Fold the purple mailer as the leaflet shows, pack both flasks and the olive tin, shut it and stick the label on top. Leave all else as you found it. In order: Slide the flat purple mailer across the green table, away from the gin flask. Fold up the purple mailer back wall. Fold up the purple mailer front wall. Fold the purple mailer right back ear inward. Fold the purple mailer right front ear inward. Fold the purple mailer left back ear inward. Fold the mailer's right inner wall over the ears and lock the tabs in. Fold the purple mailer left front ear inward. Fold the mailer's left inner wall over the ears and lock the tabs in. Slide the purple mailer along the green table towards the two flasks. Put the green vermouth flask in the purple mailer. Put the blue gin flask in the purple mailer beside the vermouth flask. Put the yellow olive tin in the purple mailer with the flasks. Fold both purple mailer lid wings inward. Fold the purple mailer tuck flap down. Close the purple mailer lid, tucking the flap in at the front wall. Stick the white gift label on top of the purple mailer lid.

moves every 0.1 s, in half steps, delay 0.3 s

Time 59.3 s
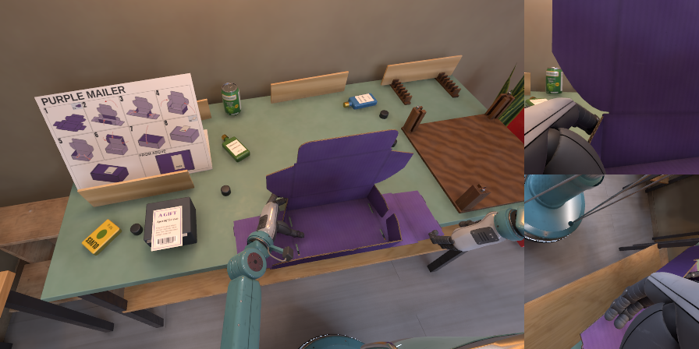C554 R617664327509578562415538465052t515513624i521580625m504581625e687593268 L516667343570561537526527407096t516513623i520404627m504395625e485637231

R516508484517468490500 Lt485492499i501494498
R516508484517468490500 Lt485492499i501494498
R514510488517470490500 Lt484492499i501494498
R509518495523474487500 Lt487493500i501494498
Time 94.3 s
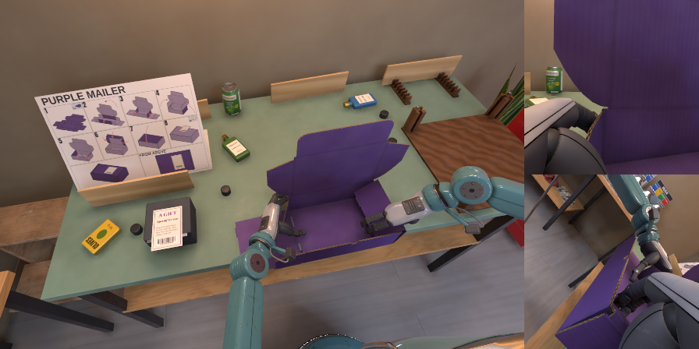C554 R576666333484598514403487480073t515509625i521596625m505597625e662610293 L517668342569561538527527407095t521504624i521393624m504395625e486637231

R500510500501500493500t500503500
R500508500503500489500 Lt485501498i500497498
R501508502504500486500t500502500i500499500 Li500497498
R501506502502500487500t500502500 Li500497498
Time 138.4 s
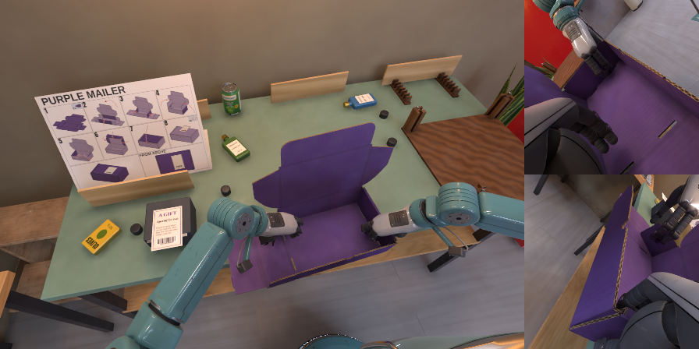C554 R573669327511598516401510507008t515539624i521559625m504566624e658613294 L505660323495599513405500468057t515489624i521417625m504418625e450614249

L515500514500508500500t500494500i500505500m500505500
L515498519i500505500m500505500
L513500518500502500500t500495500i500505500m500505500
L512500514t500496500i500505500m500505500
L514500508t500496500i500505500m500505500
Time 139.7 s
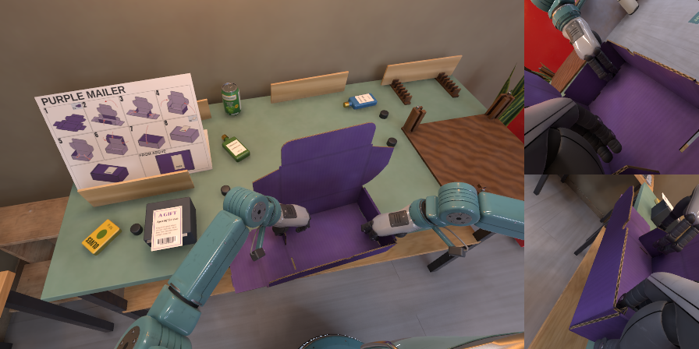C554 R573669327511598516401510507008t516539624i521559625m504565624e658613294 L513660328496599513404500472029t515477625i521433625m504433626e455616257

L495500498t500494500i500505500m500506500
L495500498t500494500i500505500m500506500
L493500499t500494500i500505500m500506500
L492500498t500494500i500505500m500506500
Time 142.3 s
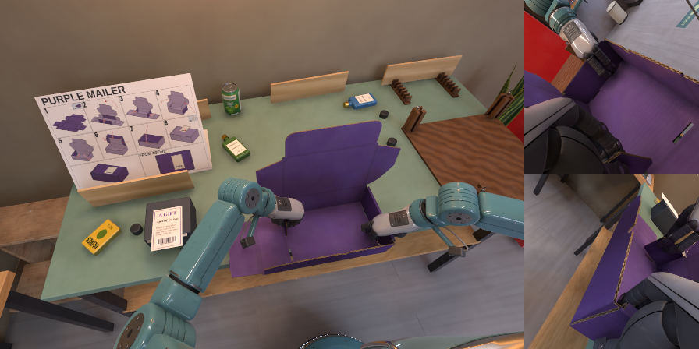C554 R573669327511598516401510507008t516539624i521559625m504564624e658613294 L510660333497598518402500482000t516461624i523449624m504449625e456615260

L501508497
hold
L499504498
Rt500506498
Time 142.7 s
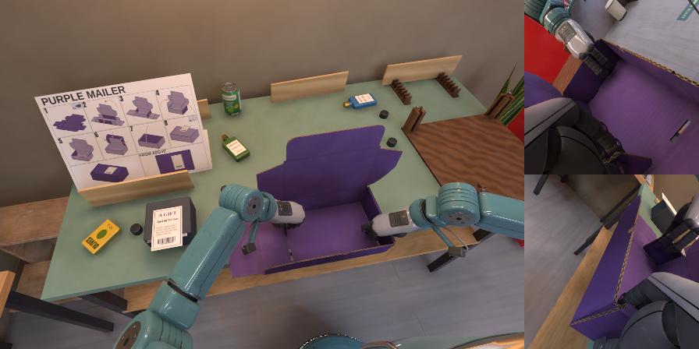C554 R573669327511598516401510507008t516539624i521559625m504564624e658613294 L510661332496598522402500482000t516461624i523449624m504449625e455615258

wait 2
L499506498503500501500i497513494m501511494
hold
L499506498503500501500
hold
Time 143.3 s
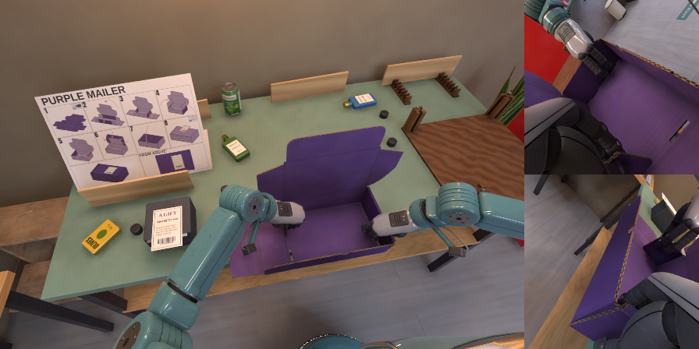C554 R573669327511598516401510507008t516539624i521559625m504564624e658613294 L510661332496597523402500482000t516461624i522449624m504449625e455616257

hold
Lt502482493i501510496m500508496
Lt501494498i500503499m500503499
Lt500501500i499500500m500499500
Lt500501500i499499500
Lt500501500i500498500m500498500
Lt500502500i500496500m500497500
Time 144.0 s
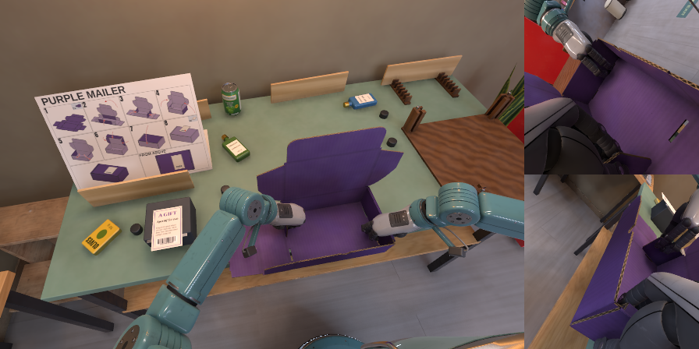C554 R573669327511598516401510507008t516539624i521559625m504564624e658613294 L511661332496597524402500482000t515462624i520448625m504449626e455616257

Lt500505500i500495500m500495500
Lt500511500i500491500m500488500
Lt500515500i501486500m500484500
Lt500518500i501482501m500482500
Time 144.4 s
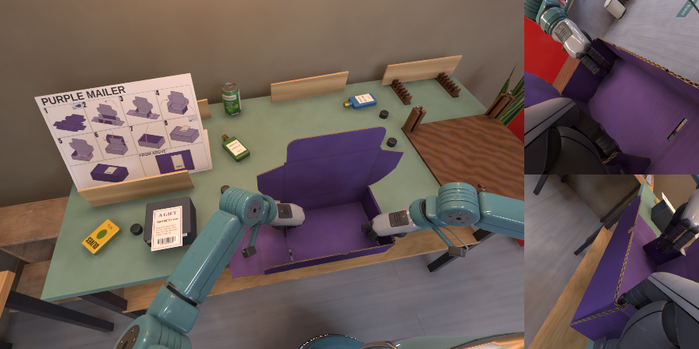C554 R573669327511598516401510507008t516539624i521559625m504564624e658613294 L510662332495597524402500482004t515465624i519445625m504446626e455616257

Lt500518500i501480501m500482500
Lt500517500i501482501m500481500
Lt501515500i501480500
Lt501516501i501481500m500481500
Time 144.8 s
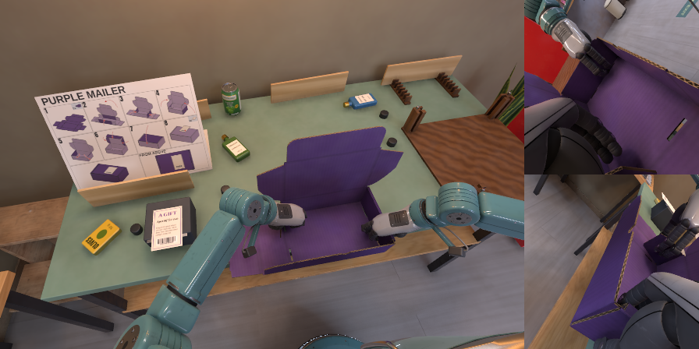C554 R573669327511598516401510507008t516539624i521559625m504564624e658613294 L510662332496597524402500482039t515482624i520429625m504427626e455616257

Lt500517499i500482499m500481500
Lt500513498i500488498m500484499
Lm500492499
Lt500503499
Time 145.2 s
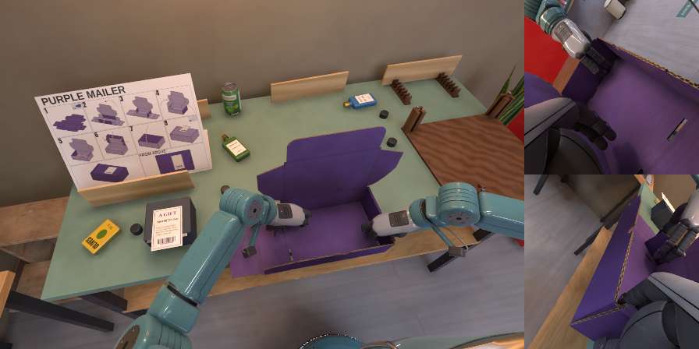C554 R573669327511598516401510507008t516539624i521559625m504564624e658613294 L510662332496597524402500482083t516503625i521403626m504406626e455616257

hold
L500488500
L500462500
L502438499500496500500
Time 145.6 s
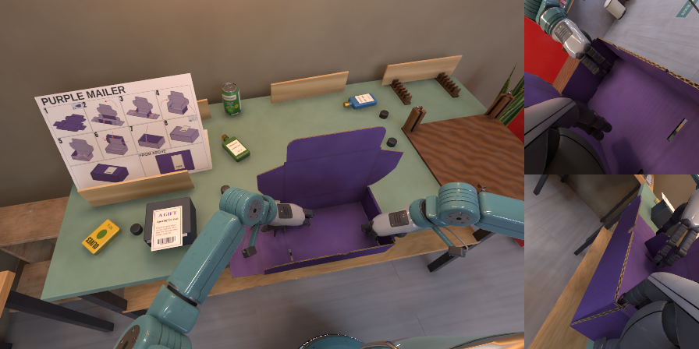C554 R573669327511598516401510507008t516539624i521559625m504564624e658613294 L510662332496597524402500482096t515512623i521395624m504394625e455616257

L505428497496488500500
L509438495490480499500
L512464493487474498500
L514486492485468497500
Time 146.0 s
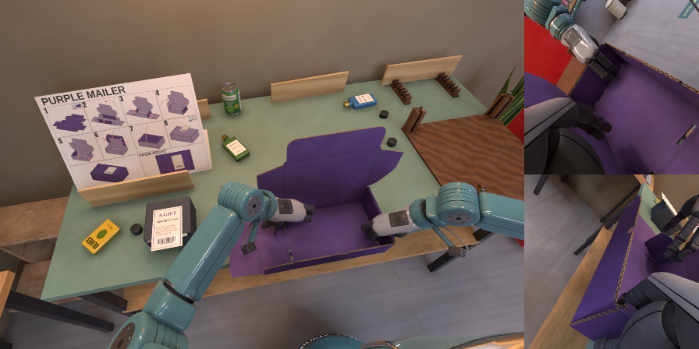C554 R573669327511598516401510507008t516539624i521559625m504564624e658613294 L511653332495597523402500480096t515512623i521395624m504394625e453613258

L516496491485466497500
L514498492485466497500
L514498492483468498500
L514498492483468498500
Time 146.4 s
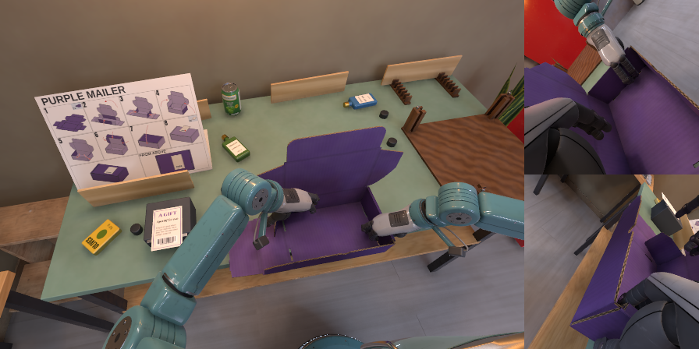C554 R573669327511598516401510507008t516539624i521559625m504564624e658613294 L514646330492599511410498457096t515512623i521395624m504394625e454613260

L514498492486466499500
L516498491486466499500
L514498492485466497500
Rt499506498m501499499 L514498492485466497500
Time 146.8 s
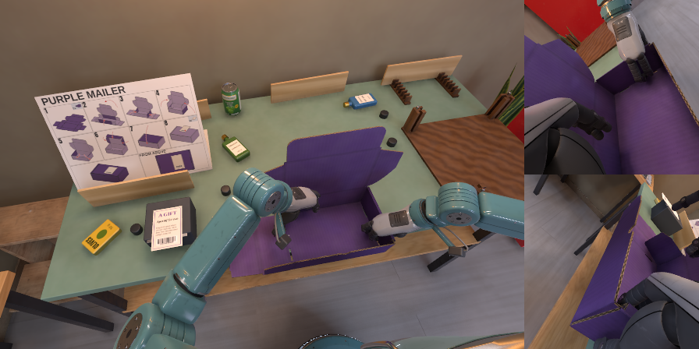C554 R573669327511598516401510507008t516539624i521559625m504564624e658613294 L516646328493600498421493439096t515512623i521395624m504394625e458615261

L513498490483466498500
L513498490483468498500
L512498493486468499500
L514498492486466499500
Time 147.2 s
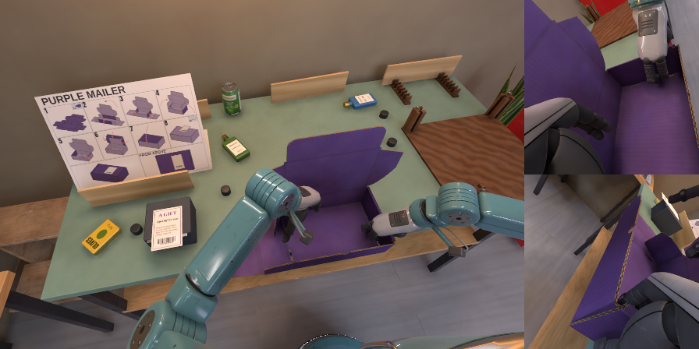C554 R573669327511598516401510507007t516539623i521559625m504564624e658613294 L519645325496599486439486422096t515512623i521395624m504394625e462618263

L513498490483466498500
L513498490483468498500
L511498491486468499500
L513498490486466499500
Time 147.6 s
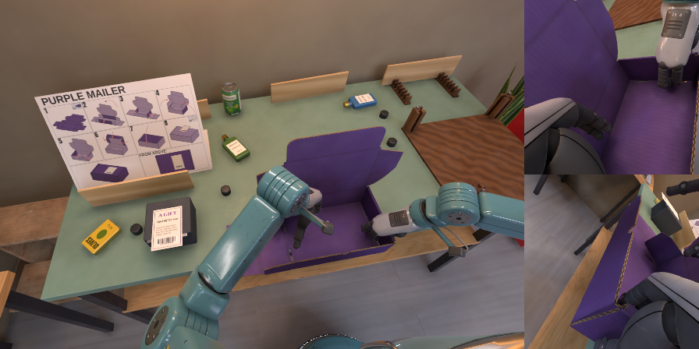C554 R573669327511598516401510507007t516539623i521559625m505564623e658613294 L522645323503596474459477412096t515512623i521395624m504394625e466619265

L513498490485466497500
L513498490485468497500
L513498490484468500500e512500509
L510500490484466500500e502492512
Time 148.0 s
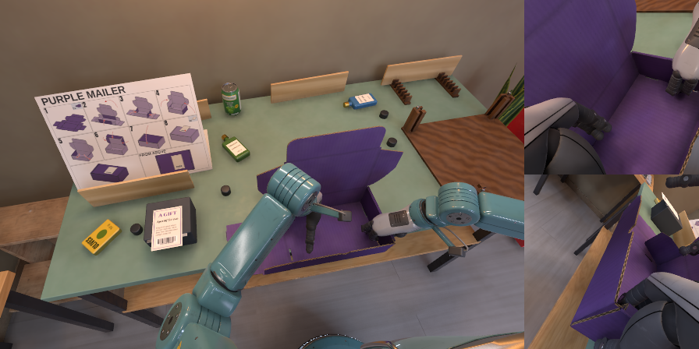C554 R573669327511598516401510507007t515539623i521559625m505564623e658613294 L525644321512593465482467407096t515512623i521395624m504394625e471621266

L510504490485466497500e497490511
L510520490487470498500e497498502
L508550493490480499500e499508487
L503572498495490498500
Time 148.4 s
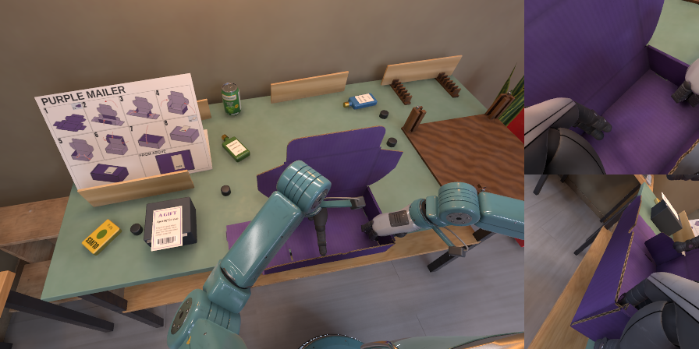C554 R573669327511598516401510507007t515539623i521559625m505564623e658613293 L529644318525587458507455411096t515512623i521395624m504394625e472621268

L502576499
Rt501506498i499494498 L499566498
L500552500
L500534500
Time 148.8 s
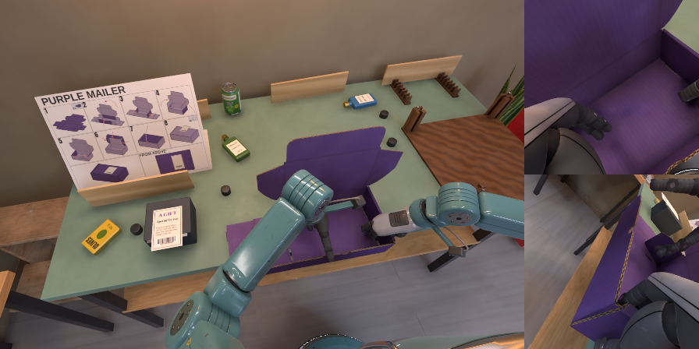C554 R573669327511598516401510507007t515539623i521559625m505564623e658613293 L530655317530585456515450415096t515512623i521395624m504394625e473623264

L500516500
Lm500496500
hold
R500498500 L502510495496500500500m500494500
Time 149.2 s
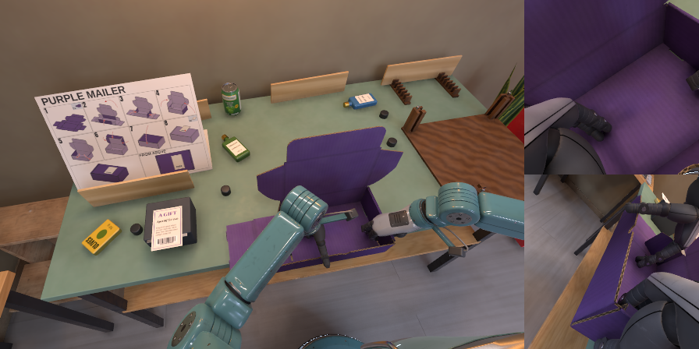C554 R573669327511598516401510507007t516539623i521559625m505564623e658613293 L530663318529586457515452414096t515513623i521395624m504397625e473625262

Lm500493501
Lt500498501
Lm500492501
Lt500497501m500490500
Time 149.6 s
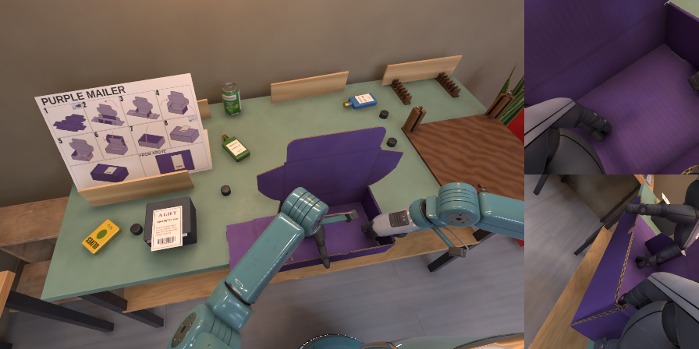C554 R573669327511598516401510507007t516539623i521559625m505564623e658613293 L530663318529586458516452414096t515514623i521395624m504398625e473625262

Lt502489502
hold
Lt501492501
Lt500497501
Lt500499501
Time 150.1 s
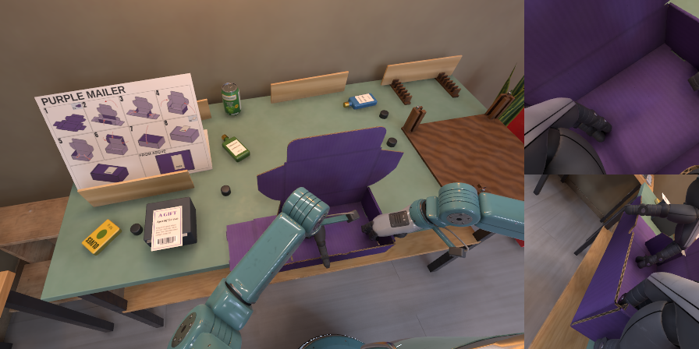C554 R573669327511598516401510507007t516539623i521559625m505564623e658613293 L530663317529586458516453413096t516508624i521395624m504397626e473625262

Lm500490499
hold
hold
hold
hold
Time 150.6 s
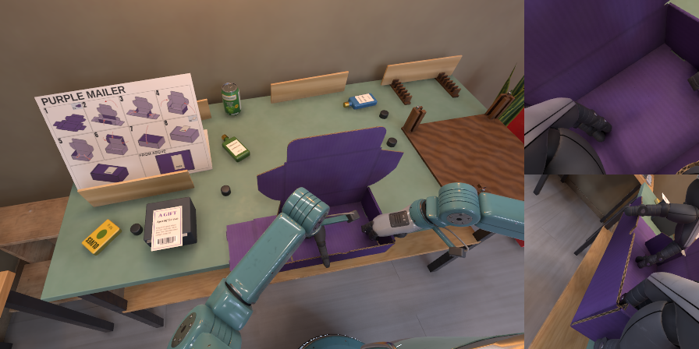C554 R573669327511598516401510507007t516539623i521559625m505564623e658613293 L530663317529586458516453413096t516509624i521395624m504397626e473625262

Lt501491501
Lt501492501
hold
Lt500496500
hold
Lm500490499
hold
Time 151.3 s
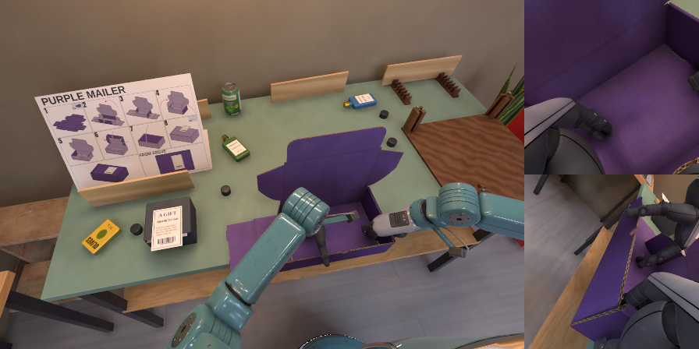C554 R573669327511598516401510507007t516539623i521559625m505564623e658613293 L530663317529586458516453413094t517505624i521395624m504397626e473625262

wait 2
Lt500499500m500495500
L501508497t500501500m500501500
L501490497i500499500m500499500
L501464497t500502500i500498499m500498500
L500440500t500505500i500497499
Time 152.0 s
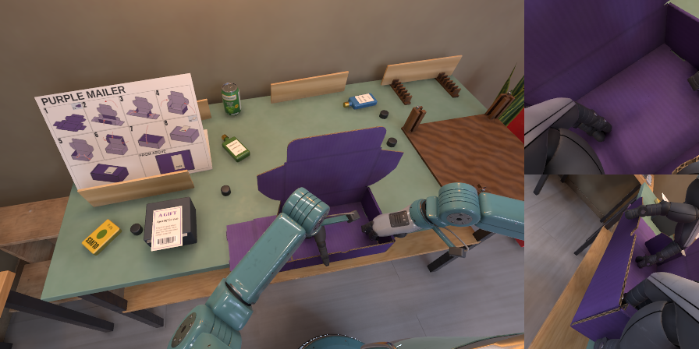C554 R573669327511598516401510507007t516539623i521559625m505564623e658613293 L530663317529586458516453413093t517504624i521395624m505397626e473625262

L500432500t499508499i500499500m500498500
Rt501506498m499500500 L500442500i500499500
L500460500e491482521
L500480500e490486515
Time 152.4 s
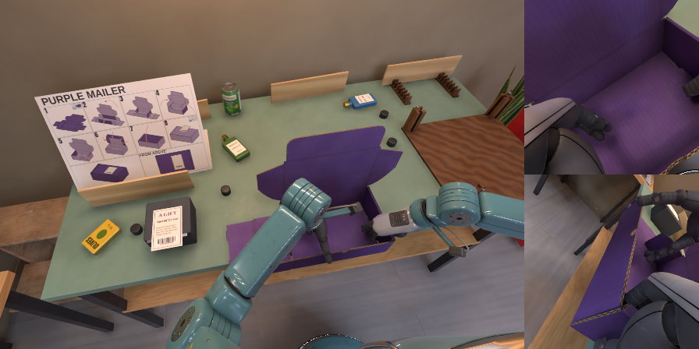C554 R573669327511598516401510507007t516539623i521559625m505564623e658613294 L530653317529585457516451414096t516510624i521393624m505395626e473623265

L500494500m500499499e494494506
hold
L500500500t500499500i500499500
L501500502502502499500t500497501i500503501m500503500
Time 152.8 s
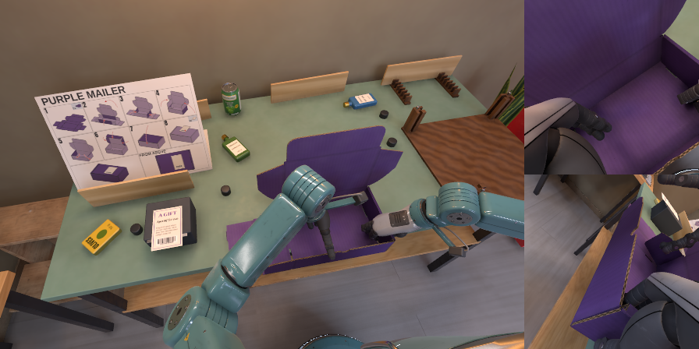C554 R573669327511598516401510507008t516539623i521559625m504564623e658613293 L530647317529585456516451414096t516513623i521395624m505394625e471620268

L506496506506512499500t499492501i500509501m500508500
L509494508512522500500t499487501i500513501m500513500
L513492511514528501500t500486501i500512500m500512500
L514492513517532502500t500488500i500510500m500512500
L515492514517534502500t500488500i500511500m500512500
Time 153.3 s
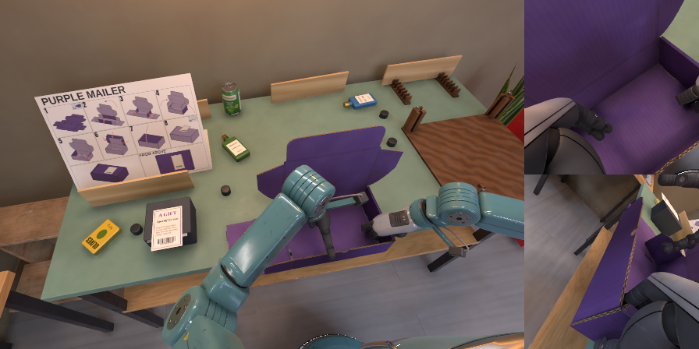C554 R573669327511598516401510507008t516539623i521559625m504564623e658613293 L531647318527586457510453412092t515507624i521401626m505399625e471620269

L515492514517532502500t500498500i500501500m500501500
L514492513518532499500t500489500i500506500m500503500
L514492513518534499500t500497500i500503500m499504500
L514490513519534501500t500497500m499505500
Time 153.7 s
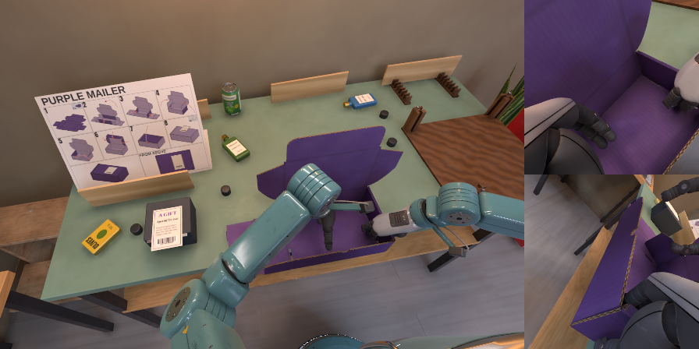C554 R573669327511598516401510507008t516539623i521559625m504564623e658613293 L533645321516592463489464407062t515492624i521416626m505415625e471617271

L514490513517532502500i500500499m500501500
L513492511516532500500t500490499i500506499m500502500
L514492513516532500500t500499500i500501500
L514492513519532501500t500495499i500505500m500504499
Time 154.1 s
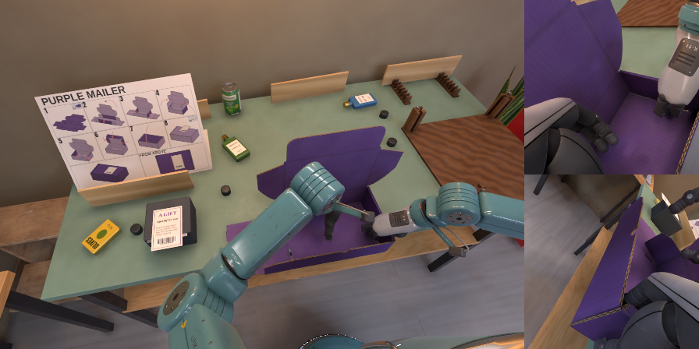C554 R573669327511598516401510507008t516539623i521559625m504564623e658613293 L536643324507596473466477409054t515488625i521418626m504418625e470616273

L514492513519532501500t500504500i500498500m500501500
L511492512517532502500
L511492512516532500500
L513494511516534500500
